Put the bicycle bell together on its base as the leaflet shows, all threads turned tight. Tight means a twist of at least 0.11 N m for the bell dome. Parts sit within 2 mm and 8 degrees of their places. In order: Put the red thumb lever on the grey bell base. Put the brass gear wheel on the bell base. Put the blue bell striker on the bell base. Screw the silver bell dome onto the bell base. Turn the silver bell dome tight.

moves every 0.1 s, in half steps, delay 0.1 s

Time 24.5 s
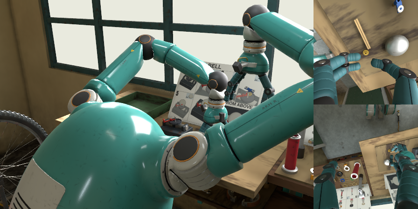C521 R567581463500600501432500574126t500425646i512574647m488574647e588548396 L549635502500600500589500545021t500519630i512482631m488482631e488553538

hold
hold
L500516500e504500496
L500532500
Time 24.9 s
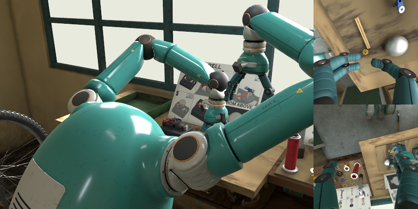C521 R567581463500600501432500574126t500425646i512574647m488574647e588548396 L549635502500600500589500546021t500519630i512482631m488482631e488552538

L499544499
L497548500
L500540500
L500528500
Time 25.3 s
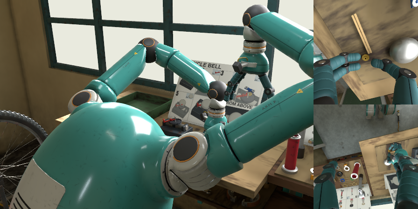C521 R567581463500600501432500574126t500425646i512574647m488574647e588548396 L549644502500600500589500546021t500519630i512482631m488482631e491555538

L500514500
hold
hold
Lt500495500i500504500m500504500
Li500505500m500505500
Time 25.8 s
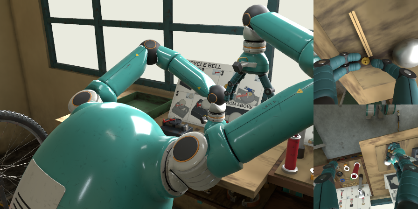C521 R567581463500600501432500574126t500425646i512574647m488574647e588548396 L549647502500600500589500546020t500519630i512482631m488482631e492557538

Lt500495500i500505500m500505500
Lt500496500i500505500m500505500
Li500505500m500505500
Lt500497500i500505500m500505500
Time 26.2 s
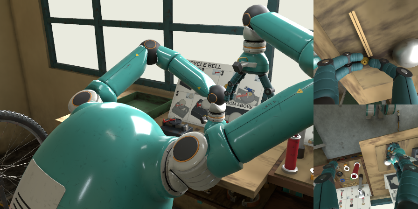C521 R567581463500600501432500574126t500425646i512574647m488574647e588548396 L549647502500600500589500546009t500513630i512488631m488487631e492557538

Lt500501499i500501499m500501499
Lt500499498i500501498m500502498
Lt500498497i500502498
L500494500i500501499
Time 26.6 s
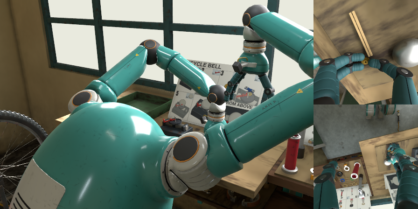C521 R567581463500600501432500574126t500425646i512574647m488574647e588548396 L549647502500600500589500546007t500513629i512490630m488489630e492557538

L499484501500502500500t500497499i500502500m500502500
L496476507500508500500
L491472516500520500500
L477468535500538500500m500503499
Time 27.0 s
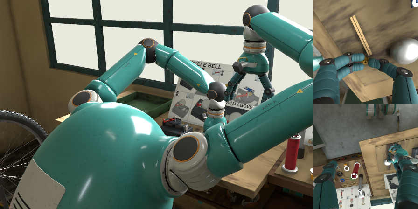C521 R567581463500600501432500574126t500425646i512574647m488574647e588548396 L548643503500600500591500542007t500513629i512490631m488489631e490556538

L464466556500554500500
L451464574500568500500e426498550
L444464584500576500500e415500550
L443464588500580500500e413506546
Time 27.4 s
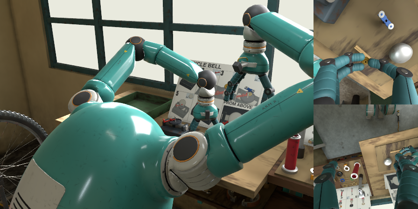C521 R567581463500600501432500574126t500425646i512574647m488574647e588548396 L539635517500600500600500500007t500513629i512490631m488490631e478555547

L443464588500582500500e410510541
L441464587500582500500e411512534
L443464586500580500500e414514528
L448468580501574501500e430512518
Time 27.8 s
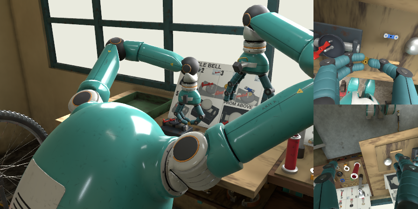C521 R567581463500600501432500574126t500425646i512574647m488574647e588548396 L526628536501600500582499443006t500513630i512490631m488490631e458557556

L456476571501564501500e441510512
L468490552499550501500
L478502534500534500500
L488504516501518501500
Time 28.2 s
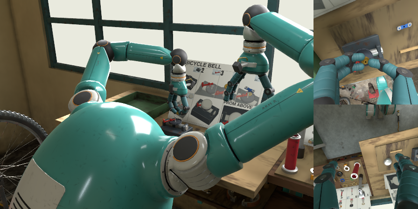C521 R567581463500600501432500574126t500425646i512574647m488574647e588548396 L518624549500600499551499414006t500513630i512490631m488490631e445560559

hold
hold
L501502501496492496500
L500502500488484492500
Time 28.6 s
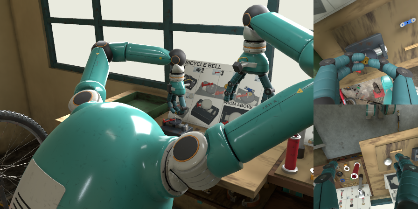C521 R567581463500600501432500574126t500425646i512574647m488574647e588548396 L517624550500600500547500411006t500513630i512490631m488490631e443561560

L500502500484482491500
L500504500485484492500
L500510500491490495500
L499516499
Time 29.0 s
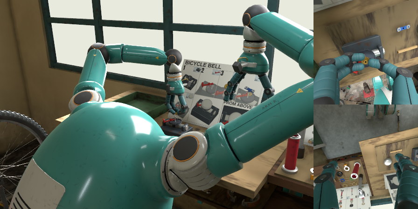C521 R567581463500600501432500574126t500425646i512574647m488574647e588548396 L517625550507599490557488418006t500513630i512490631m488490631e439563560

L500516500
L500514500
L500508500
hold
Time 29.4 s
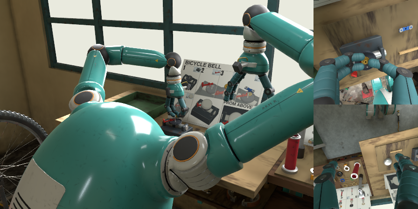C521 R567581463500600501432500574126t500425646i512574647m488574647e588548396 L517628550507599489557487419006t500513630i512490631m488490631e439564561

hold
L500502500
L500504500
L500508500
L500510500
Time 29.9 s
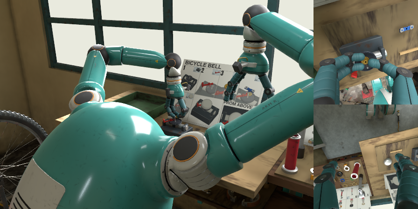C521 R567581463500600501432500574126t500425646i512574647m488574647e588548396 L517629550507599489557487419006t500513630i512490631m488490631e439564561

L500510500
L500510500
hold
hold
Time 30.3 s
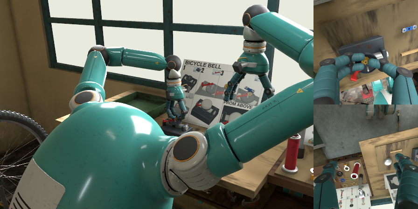C521 R567581463500600501432500574126t500425646i512574647m488574647e588548396 L517631550507599489557487419006t500513630i512490631m488490631e439565561

hold
Lt500498499m500501499
Lt500501500i500501500m500501500
Lt500502500i500498500m500498500
Lt500503500i500497500m500497500
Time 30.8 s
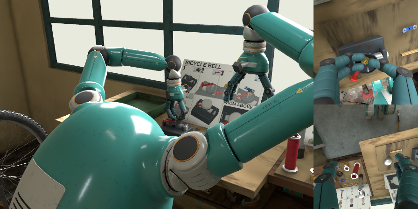C521 R567581463500600501432500574126t500425646i512574647m488574647e588548396 L517631550507599490557487419007t500514630i512490631m488490631e439565561

Lt500504500i500495500m500495500
Lt500502500
hold
Lm500499500
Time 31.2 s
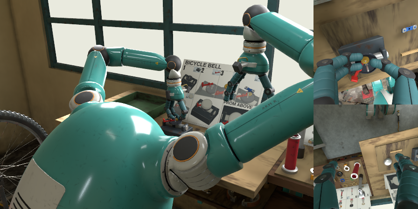C521 R567581463500600501432500574126t500425646i512574647m488574647e588548396 L517631550507599490557487419014t500517630i512486630m488486631e439565561

L500496500
L500490500
L500480500503500503500i500499500m500499500
L501470499510500506500
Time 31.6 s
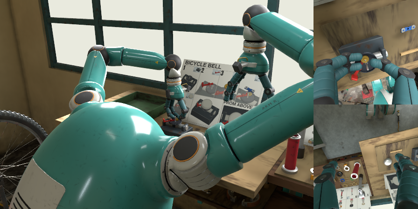C521 R567581463500600501432500574126t500425646i512574647m488574647e588548396 L517629550507599490557488419015t500517630i512485631m488485631e439565561

L503466497513500509500
L501466499513500509500e521472489
L500474500510500506500
L500486500
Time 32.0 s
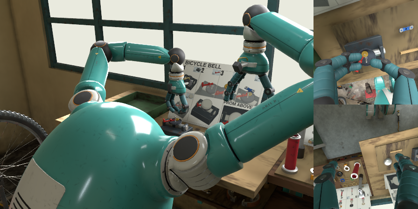C521 R567581463500600501432500574126t500425646i512574647m488574647e588547396 L517622550501600499557498418016t500517630i512485631m488484631e442561560

L500498500
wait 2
Lt500502502i500498502m500498502
Lt500514511i500486511m500486511
Lt500532518i500464518m500465518
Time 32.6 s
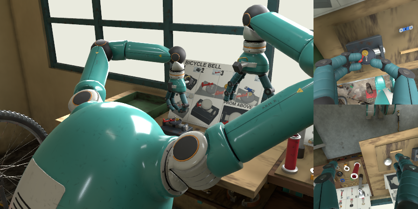C521 R567581463500600501432500574126t500425646i512574647m488574647e588547396 L517621550500600500557500418018t500518631i512484632m488483632e443559559

Lt500550514i500452514m500452514
Lt500541506i500456505m500456505
Lt500526500
Lt500513498i500487498m500487498
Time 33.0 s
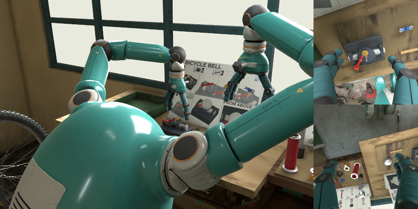C521 R567581463500600501432500574126t500425646i512574647m488574647e588547396 L517621550500600500557500418115t500566648i512434648m488434648e443559559

Lt500507498m500495499
hold
L510500495500498500500t500493499i500509500m500509500
L526500489t500488500i500512500m500512500
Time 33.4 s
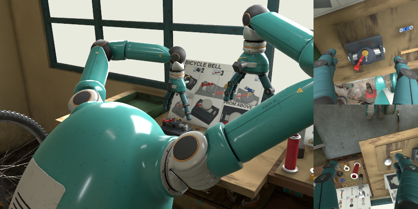C521 R567581463500600501432500574126t500425646i512574647m488574647e588547396 L517621550500600500558500418126t500575646i512426647m488426647e443559559

L544504480501496501500t500488500i500511500m500511500
L559506472500494500500t500491499i500510499m500510499
L572510467500494500500t500493499i500511499m500510499
L583516464500492500500t500494500i500511500m500510500
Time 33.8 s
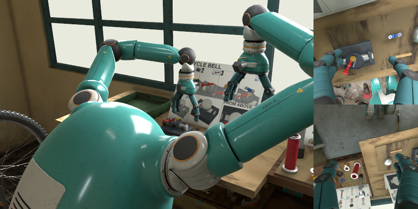C521 R567581463500600501432500574126t500425646i512574647m488574647e588547396 L528622545500600500560500420102t500561646i512441647m488441647e453559558

L584520462500492500500t500494500i500512500m500512500e586498472
L576520466501492499500t500494500i500513500m500512500e576502471
L561518474501494499500t500493500i500512500m500512500e558506477
L544516480t500492500i500512500m500512500
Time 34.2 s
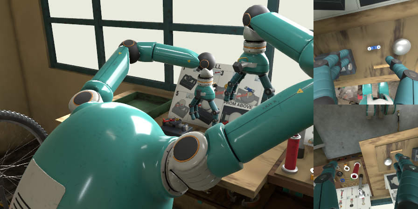C521 R567581463500600501432500574126t500425646i512574647m488574647e588548396 L545626538500600500565501424081t500553646i512456647m488455647e471559553

L529512488500498497500t500491500i500505500m500511500
Lt500491500i500505500m500505500
L501500499t500491500i500504500m500504500
L500498500500500500500t500490500i500504500
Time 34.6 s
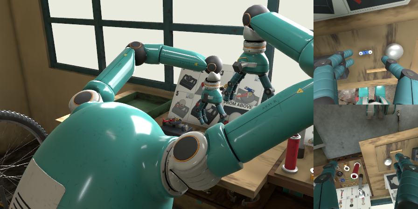C521 R567581463500600501432500574126t500425646i512574647m488574647e588548396 L550628536500600500566500425062t500543646i512464647m488465647e478561550

Lt500498500m500504500
Lt500496499i500506499m500506499
Lt500499500i500501500m500501500
L500508500t500495500i500503500m500502500
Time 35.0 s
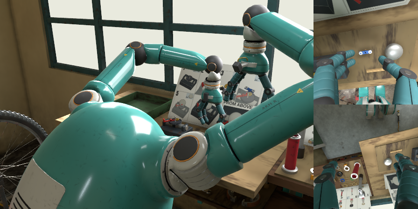C521 R567581463500600501432500574126t500425646i512574647m488574647e588548396 L550628536500600500566500425051t500537645i512469646m488470646e478561550

L499524501t500499500i500499500m500498500
L499538501t500498500i500499500m500498500
L499546501500502500500t500499500
L500544497
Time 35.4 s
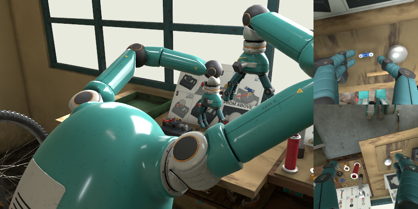C521 R567581463500600501432500574126t500425646i512574647m488574647e588548396 L550634536500600500566500425049t500535645i512469646m488468646e478563551

L499534499
L500520500
L500510500
hold
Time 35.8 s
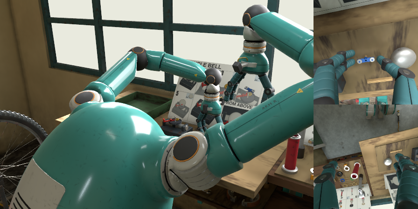C521 R567581463500600501432500574126t500425646i512574647m488574647e588548396 L550640536500600500565500424049t500534645i512468646m488468646e479566552

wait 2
Lt500492500i500508500m500508500
Lt500498500i500501500m500501500
Lt500495499i500504499m500504499
Lt500495500i500505500m500505500
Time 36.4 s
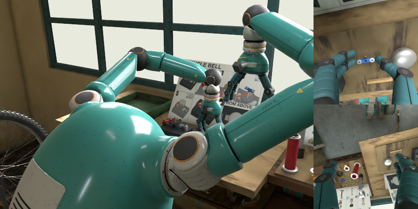C521 R567581463500600501432500574126t500425646i512574647m488574647e588548396 L550641536500600500565500424041t500530645i512472646m488472647e479566552

Lt500495500i500504500m500505500
Lt500501501i500504501m500499501
Lt500499500i500499500m500501500
Lt500495499i500502500m500504499
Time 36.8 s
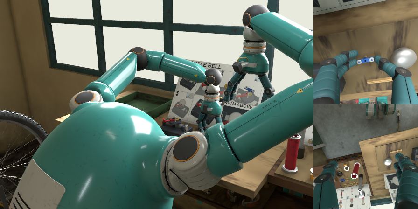C521 R567581463500600501432500574126t500425646i512574647m488574647e588548396 L550640536500600500565500424037t500528646i512475646m488472647e479566552

Lt500494498i500502499m500505499
Lt500494498i500503499m500506499
L500496500
L500488500t500495499i500502500m500507499
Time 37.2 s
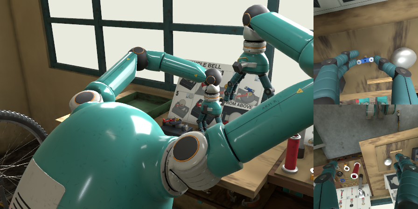C521 R567581463500600501432500574126t500425646i512574647m488574647e588548396 L550640536500600500565500424034t500526645i512477646m488472647e479566552

L496478502
L488470505
L468462512
L446456522
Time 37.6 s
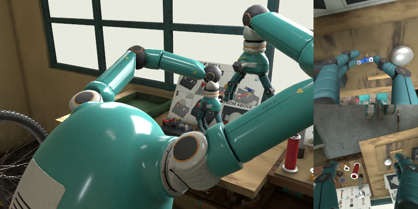C521 R567581463500600501432500574126t500425646i512574647m488574647e588548396 L549636536500600500565500424033t500525645i512479646m488472647e477564552

L424452531e420470520
L409448537
L407450535
L413456532499498501500
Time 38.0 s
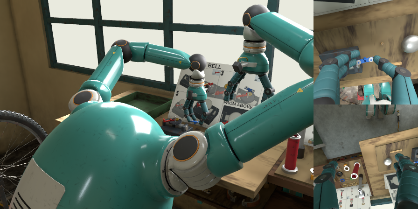C521 R567581463500600501432500574126t500425646i512574647m488574647e588547396 L533626542501600500565500424033t500525645i512479646m488472647e461559556

L428468527
L447486520
L471498512
L489502506
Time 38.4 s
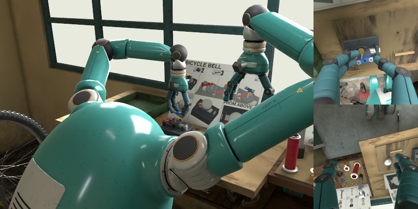C521 R567581463500600501432500574126t500425646i512574647m488574647e588547396 L517619548501600500566499425033t500525645i512479646m488472647e444559559

hold
L500500500
hold
L501502499501506501500
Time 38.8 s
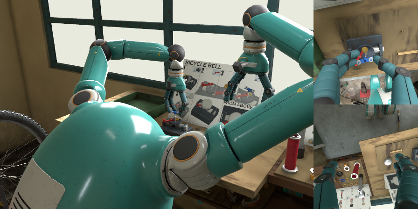C521 R567581463500600501432500574126t500425646i512574647m488574647e588547396 L516619549500600500566500425033t500525645i512479646m488472647e442559559

L503506497501518501500
L501508496500518500500
L501508499
L500506500500502500500
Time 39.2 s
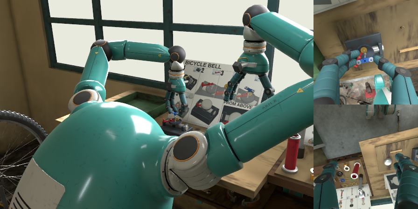C521 R567581463500600501432500574126t500425646i512574647m488574647e588547396 L516621548500600500558500419033t500525645i512479646m488472647e443559559

L500502500
hold
hold
L500502500e498492496
L500506500e500496497
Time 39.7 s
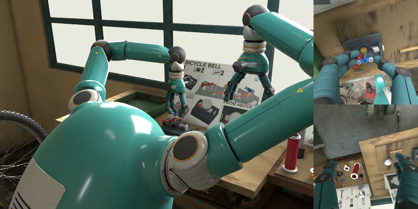C521 R567581463500600501432500574126t500425646i512574647m488574647e588547396 L516621548500600500558501419033t500525645i512479646m488472647e443560559

L500508500
L500512500
L500514500
L500516500
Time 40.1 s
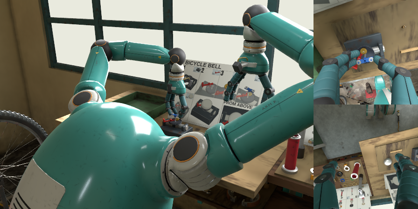C521 R567581463500600501432500574126t500425646i512574647m488574647e588548396 L516623548500600500558500419033t500525645i512479646m488472647e443559559

L500516500
L500514500
L500508500
hold
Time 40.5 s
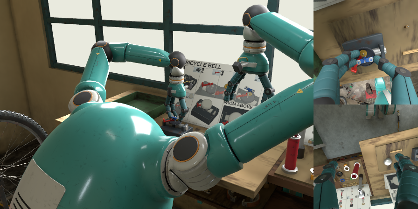C521 R567581463500600501432500574126t500425646i512574647m488574647e588548396 L516626548500600500558501419033t500525645i512479646m488472647e444561560

hold
Lt500497500m500506499
Lt500499500m500502500
Lt500501500i500499500m500499500
Lt500502500i500497500m500498500
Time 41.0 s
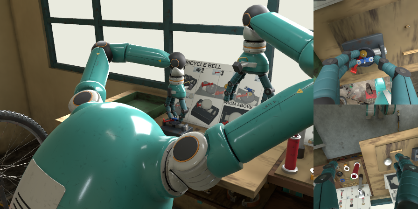C521 R567581463500600501432500574126t500425646i512574647m488574647e588548396 L516626548500600500558501419034t500526646i512479646m488472647e444561560

Lt500503500i500496500m500496500
Lt500504500i500495500m500496500
Li500494501m500498500
Lm500500499
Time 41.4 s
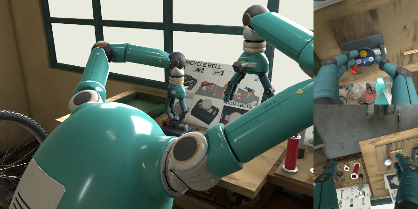C521 R567581463500600501432500574126t500425646i512574647m488574647e588548396 L516626548500600500558500419040t500529646i512476646m488469647e444561560

Li500496501
L500494500t500501500
L500486500i500498500m500501500
L500474500
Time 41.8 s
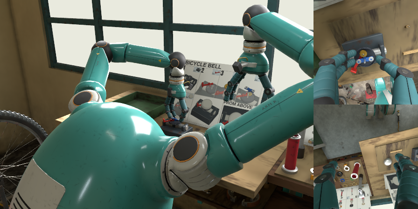C521 R567581463500600501432500574126t500425646i512574647m488574647e588548396 L516626548500600500558500419044t500531646i512471647m488469646e444561560

L500466500
L500464500
L500468500
L500480500
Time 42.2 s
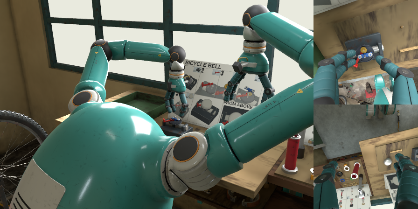C521 R567581463500600501432500574126t500425646i512574647m488574647e588548396 L516619548500600500558500419045t500532646i512470647m488470647e443559559

hold
hold
hold
L519502488500482500500t500508500i500492500m500492500e521488495
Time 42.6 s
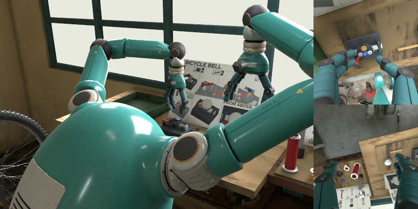C521 R567581463500600501432500574126t500425646i512574647m488574647e588548396 L516617548500600500558500419045t500532646i512470647m488470647e443558559

L542504473500458500500t500512500i500488500m500488500e545482489
L567506458500438500500e570478482
L582510447500422500500t500506500
L590514441500412500500
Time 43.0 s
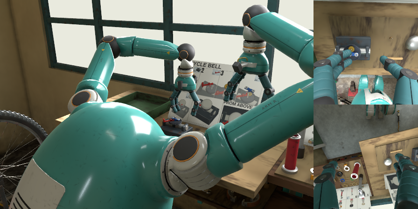C521 R567581463500600501432500574126t500425646i512574647m488574647e588548396 L527618541500600500583500444066t500542646i512459647m488459647e452555556

L594522439501406499500
L596528440501404499500
L593532441500404500500e597496445
L586536442500410500500e590500441
